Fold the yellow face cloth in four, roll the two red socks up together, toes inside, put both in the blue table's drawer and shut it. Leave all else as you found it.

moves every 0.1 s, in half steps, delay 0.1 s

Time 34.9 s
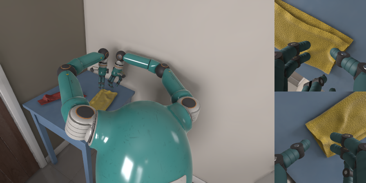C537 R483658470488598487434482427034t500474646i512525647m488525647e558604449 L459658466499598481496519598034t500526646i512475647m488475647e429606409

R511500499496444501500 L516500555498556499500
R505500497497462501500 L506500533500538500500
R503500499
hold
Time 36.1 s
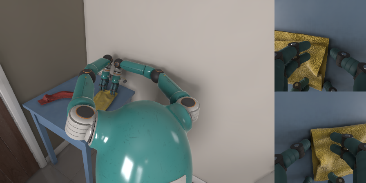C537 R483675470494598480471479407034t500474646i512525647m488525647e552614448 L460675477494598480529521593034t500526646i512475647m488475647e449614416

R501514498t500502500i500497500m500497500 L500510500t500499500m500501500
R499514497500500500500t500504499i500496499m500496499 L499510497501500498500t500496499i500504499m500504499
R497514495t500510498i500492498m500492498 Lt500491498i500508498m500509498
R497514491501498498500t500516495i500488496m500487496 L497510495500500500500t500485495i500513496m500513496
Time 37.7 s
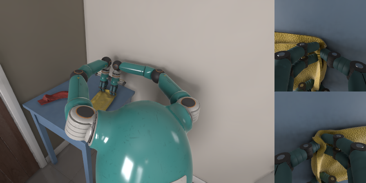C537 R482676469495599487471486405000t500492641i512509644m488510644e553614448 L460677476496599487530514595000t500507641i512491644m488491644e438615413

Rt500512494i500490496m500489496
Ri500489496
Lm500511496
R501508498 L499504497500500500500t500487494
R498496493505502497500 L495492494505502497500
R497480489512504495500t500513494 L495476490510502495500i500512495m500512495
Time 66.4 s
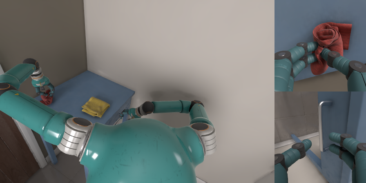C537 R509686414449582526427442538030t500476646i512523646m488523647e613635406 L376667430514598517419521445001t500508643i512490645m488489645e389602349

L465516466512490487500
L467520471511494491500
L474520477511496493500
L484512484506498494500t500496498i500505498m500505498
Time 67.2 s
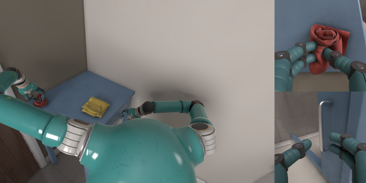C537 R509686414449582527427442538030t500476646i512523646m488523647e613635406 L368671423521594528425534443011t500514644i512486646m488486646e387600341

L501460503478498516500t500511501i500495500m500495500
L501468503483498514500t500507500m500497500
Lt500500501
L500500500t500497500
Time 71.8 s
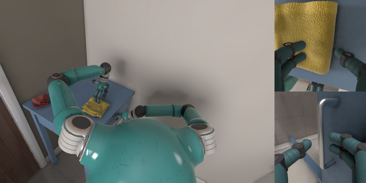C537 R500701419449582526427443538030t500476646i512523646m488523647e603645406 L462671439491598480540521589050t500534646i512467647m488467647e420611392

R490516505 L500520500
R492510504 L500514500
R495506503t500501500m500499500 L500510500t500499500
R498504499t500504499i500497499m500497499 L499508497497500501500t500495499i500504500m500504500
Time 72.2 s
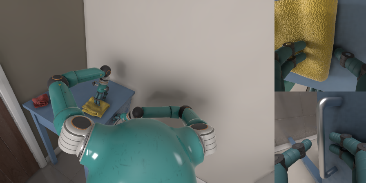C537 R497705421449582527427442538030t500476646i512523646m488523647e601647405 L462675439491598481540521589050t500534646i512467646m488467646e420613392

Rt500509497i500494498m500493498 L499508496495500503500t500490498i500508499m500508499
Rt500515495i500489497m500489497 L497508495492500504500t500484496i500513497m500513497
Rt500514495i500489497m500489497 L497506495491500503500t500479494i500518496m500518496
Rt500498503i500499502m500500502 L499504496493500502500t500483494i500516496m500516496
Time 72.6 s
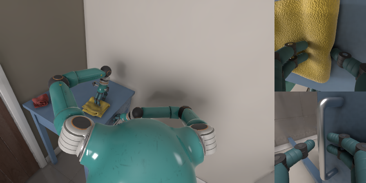C537 R497705421449582527427442538011t500487642i512515644m488515645e600648405 L461676438490597478539525589030t500521643i512475645m488475645e422614393

Rt500497503i500502502m500501502 L499502497495500503500t500487496i500514497m500514497
Rt500494504i500503503 L499502497495500503500t500493499
Rt500502500i500499500m500498500 L499504497493500502500t500495500i500508499m500508499
Rt500509497i500493498m500493498 L497504497493500502500
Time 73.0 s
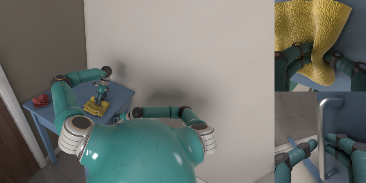C537 R497705421449582527427442538012t500485645i512516646m488514646e601648405 L461676437488596473539529588011t500512641i512484644m488484644e423614394

Rt500503500i500496500m500496500 L497504495495500503500t500493498i500508498m500508498
Ri500497501m500498501 L497504495494500505500t500490497i500510498m500510498
Rt500498501i500501501m500501501 L497504495492500504500t500489496i500510497m500511497
Rt500507497i500495498m500495498 L497504495493500502500t500488495i500512496m500512496
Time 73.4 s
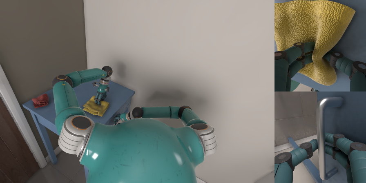C537 R497705421449582527427442538004t500489645i512511646m488510646e601648405 L461676436486594469538534586009t500512642i512486645m488485645e425614395

Rt500503501i500496500m500496500 L497504495493500502500t500487495i500512496m500513496
hold
Rt500495502i500498501m500503501
Ri500496501
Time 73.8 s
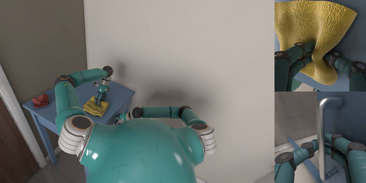C537 R497705421449582527427442538000t500492645i512508646m488508646e601648405 L461676436485593466537537585008t500511642i512486645m488486645e426614396

Rt500507497i500496498m500495498 Lt500486494i500513495m500513495
Rt500517493i500490495m500487495 Lm500514495
Rt500522489i500486492m500483493 Li500514495
Rt500517491
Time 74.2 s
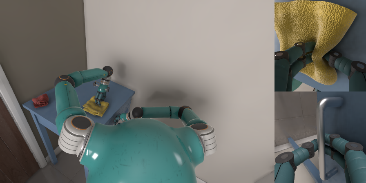C537 R497705421449582527427442538000t500495644i512505646m488506645e600648405 L461676436485593466537537585008t500511643i512486645m488486646e426614396

R503496499i500487493m500487494 L497494495504500499500t500485493
R509496497e508490502 L495476490512500495500m500514494
R518496491m500487494 L492454485519500491500
R530494484m500486493 L493438483522500490500
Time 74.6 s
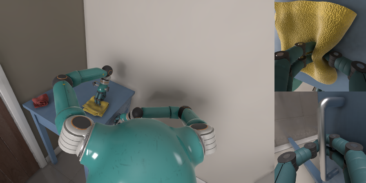C537 R497706421449582526427442538000t500498643i512505645m488505645e601647405 L460674435486594469538534586007t500511643i512487645m488487646e423613394

R545494477497500495500 L493436481519500491500
R558494470493500487500 L495446482513500493500
R570494464491500482500i500485492m500484492 L495456482508500494500
R585494458490500480500 L493460481508500496500
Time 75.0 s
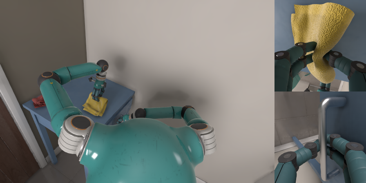C537 R506706416454585524424448539000t500498643i512505645m488505646e607645405 L458661431493598484540518590007t500512643i512487645m488487645e412605385

R597494451490500480500 L493462481509500497500
R603494447490500480500e563464486 L495464482508500496500
R600494448490500480500e559462485 L495468484508500496500i500513495
R592494454490500480500e550466487 L495470484508500496500m500513495
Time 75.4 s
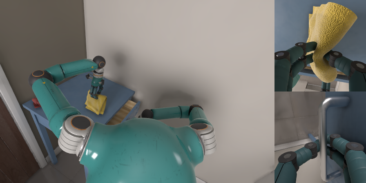C537 R525706406466593517418462542000t500499643i512505645m488505646e618638402 L457653428496599490540511591007t500512643i512488645m488488645e407601380

R580496458491500482500 L494474486508500496500
R568494465492500485500 L496474486507500498500i500513495
R558494470493500487500t500512493i500484492 L497474489505500497500t500483492
R550494474495500490500 L499476491505500497500
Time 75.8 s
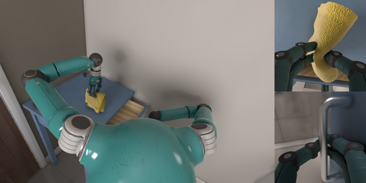C537 R538706400476596512414473544000t500499643i512506645m488505646e624635400 L456648425498600495540505591007t500512644i512488645m488488645e404599377

R545494478495500490500 L499480491505500497500m500513495
R538496480495500490500 L499484491505500497500i500513495
R528494486496500492500 L498488493
Rt500513492
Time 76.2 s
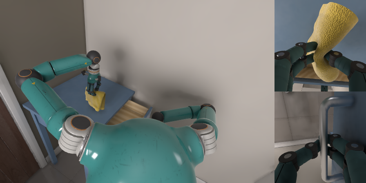C537 R546706396483598509413481545000t500500643i512506645m488505646e628633399 L455643424500600499541500591007t500512644i512488645m488488645e402597373

R513494493m500485492
hold
hold
Rm500484492
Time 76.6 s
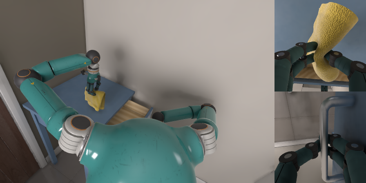C537 R546706395484598508412482545000t500500642i512506646m488506646e628633399 L455643423500600499541501591007t500512644i512488645m488488645e402597373

hold
L503498499
hold
hold
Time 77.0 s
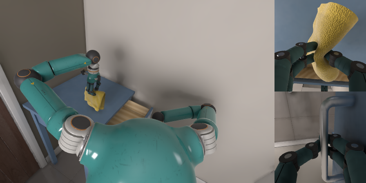C537 R546706395484598508412482545000t500500642i512506646m488506646e628633399 L455643423500600499541501591007t500512644i512488645m488488645e402597373

hold
hold
hold
hold
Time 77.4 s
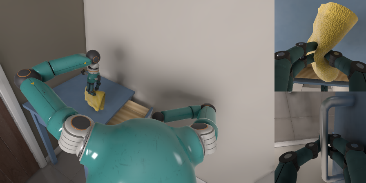C537 R546706395484598508412482545000t500500642i512506646m488506646e628633399 L455643423500600499541501591007t500512644i512488645m488488645e402597373

hold
hold
hold
L536502467503500503500
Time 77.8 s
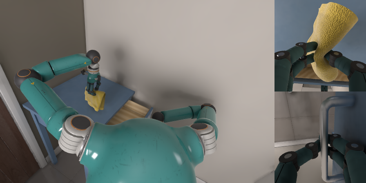C537 R546706395484598508412482545000t500500642i512506646m488506646e628633399 L455643423500600499541501591007t500512644i512488645m488488645e402597373

L572504437505502506500e515490517
L596506417504504508500e528488532
L604506409504506508500i500514495
L605508407502506507500
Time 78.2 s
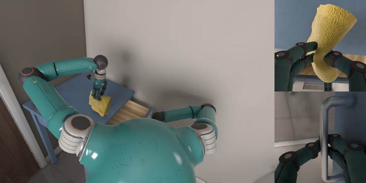C537 R546706395484598508412482545000t500500642i512506646m488506646e628633399 L468644413496600502542500591007t500512644i512488645m488489645e405595377

Rt500513492 L599510414502504507500m500513495
Ri500483491 L582514434502504507500t500482491
L564522455503502505500
L544550474501500503500i500514494
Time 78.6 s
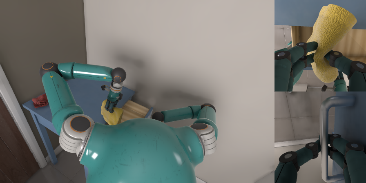C537 R546706395484598508412482545000t500500642i512506646m488506646e628633399 L490647394490599505546500589007t500512644i512489646m488489645e424595393

L530580484
L522606490e523562520
L521622494e522572515
L522616503498500499500
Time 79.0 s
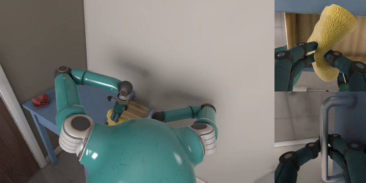C537 R546706395484598508412483545000t500500642i512506646m488506646e628633399 L496666391489599505545500589007t500512644i512489646m488489645e430608398

L528598517496500501500
L537580549494500505500
L544568581492500506500
L550558595490500505500
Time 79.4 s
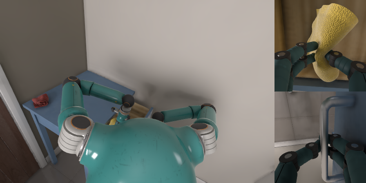C537 R546706395484598508412483545000t500500642i512506646m488506646e628633399 L502685397487599502545504589007t500512644i512488646m488489645e436618400

L550552593490498505500
L548548588490498505500
L547544584492500504500m500514494
L544540579494500505500
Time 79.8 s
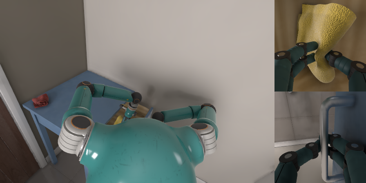C537 R546706395484598508412483545000t500500642i512506646m488506646e628633399 L512698417483598493543514589007t500512644i512488646m488488646e451626403

L540536573495500503500
L533530563495500503500
L528526551495500503500
L525522541495500503500
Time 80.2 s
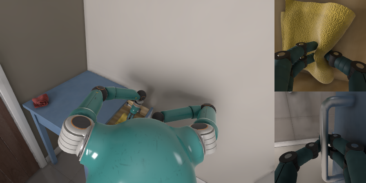C537 R546706395484598508412483545000t500500642i512506646m488506646e628633399 L520706432480597487543521588007t500512644i512488646m488488646e470630403

L521520534
L517516526497498501500
L511510518497498503500t500483492i500514494m500514494
L507504511t500490495i500508496m500507496
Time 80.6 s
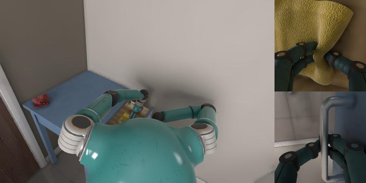C537 R546706395484598508412483545000t500500642i512506646m488506646e628633399 L524711440478596483542525587007t500512644i512488646m488488646e485633400

L504502508t500504500i500496499m500496500
L505500506t500514502i500488501m500488501
L503500505t500515502i500487501m500487501
L503500503t500513501i500488501m500488501
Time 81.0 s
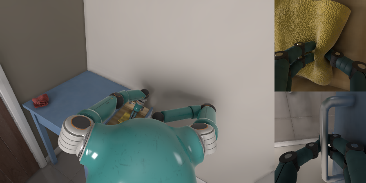C537 R546706395484598508412483545000t500500642i512506646m488506646e628633399 L525711442477596482541526587016t500517644i512483646m488484646e492634398

L503498503t500505500i500491500m500491500
Lt500501500i500494500m500494500
Lt500499500i500498500
Li500502500
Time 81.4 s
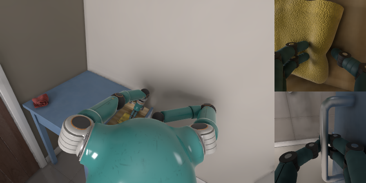C537 R546706395484598508412482545000t500500642i512506646m488506646e628633399 L525711442477596482541526587040t500527645i512471647m488471646e493634397

Lt500499500i500503500m500499501
Rt500512493i500482491 Li500503500m500500501
Lm500501501
Lm500502500
L502496501t500503500i500499500m500499500
L502478501503502497500m500499500
L502454501508502496500t500505500i500496500m500497500
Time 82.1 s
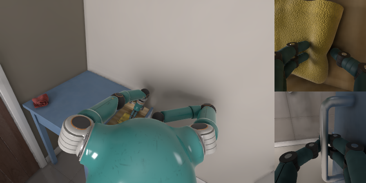C537 R546706395484598508412482545000t500500643i512506646m488506646e628633399 L525711443477596482541526587037t500527645i512474647m488472647e493633397

Rt500513492i500482490m500485493 L498430499510502495500t500511500i500489500m500491500
L497412495513502493500
L492388493513502492500
L488368492513502492500
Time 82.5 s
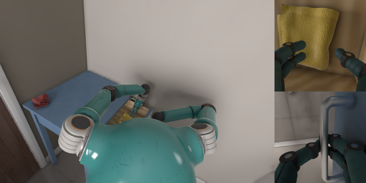C537 R546706395484598508412482545000t500500642i512506646m488506646e628633399 L525694443482598492544516589057t500538645i512464647m488464647e474621405

L484366491515502492500
L481380488514500494500t500504500i500496500m500496500
L477416486510490495500t500512500i500488500m500488500
L472452489508476494500t500513500i500486500m500486500
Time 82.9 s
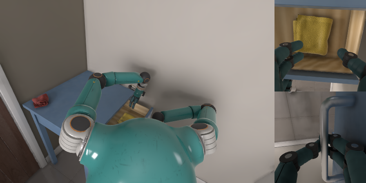C537 R546706395484598508412482545000t500500642i512506646m488506646e628633399 L522669441487599502545504589061t500540645i512462647m488462647e463609406

L461476490506460495500
L447484489503448499500
L430488488501444498500
L418488489503444499500
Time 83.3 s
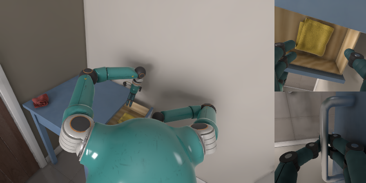C537 R546706395484598508412482545000t500500642i512506646m488506646e628633399 L513662439489599504519498598087t500552645i512449647m488449647e452605405

L402490490503442499500
L392490489501442498500
L382492488501442498500
L376492488503442499500e404486446
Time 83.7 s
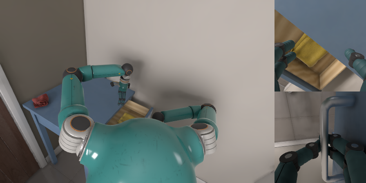C537 R546706395484598508412482545000t500500642i512506646m488506646e628633399 L492660437490599501476496597088t500553645i512448647m488448647e433604399

L369492490503442499500
L363492488503444499500
L357494488503444499500
L357494488501442498500
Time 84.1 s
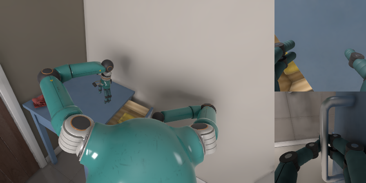C537 R546706395484598508412482545000t500500642i512506646m488506646e628633399 L463658434492600499437495577088t500553645i512448647m488448647e412602385

L355494488501442498500
L354494490503444499500
L358494491503444499500e459484432
L363496490503442499500e469482438
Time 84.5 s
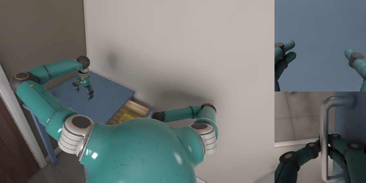C537 R546706395484598508412482545000t500500642i512506646m488506646e628632399 L427657431495600498408496538088t500553645i512448647m488448647e396599364

L367496489502442501500
Ri500485493m500484492 L373496489502444501500
L381494492504444499500
L390496490503442499500
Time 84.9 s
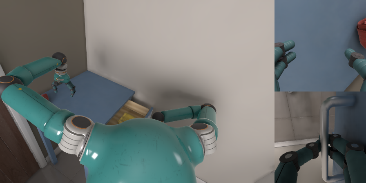C537 R547706395484598508412483545000t500501642i512506646m488506646e628633399 L399656429497600498400497496088t500553645i512448647m488448647e392597355

L402496492503442499500
R508494496 L414496494503444499500
L428496494504444499500
L445498495502446501500
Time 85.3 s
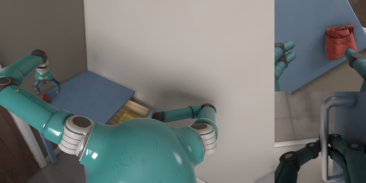C537 R547706395484598508412483545000t500501642i512506646m488506646e628633399 L380656427500600499409499459088t500553645i512448647m488448647e391598354

L470498497502466501500
hold
Rm500484493 L501498498
hold
